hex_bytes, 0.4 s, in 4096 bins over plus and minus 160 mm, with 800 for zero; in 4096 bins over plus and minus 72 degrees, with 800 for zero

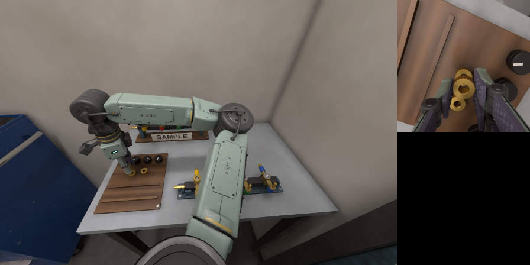R -262 406 294, -1 100 1, -45 -1 89, 24. Base. Camera 467, 0 64 77, 100 0 0

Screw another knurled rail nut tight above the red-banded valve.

59F66275A80080163CD9E800800800
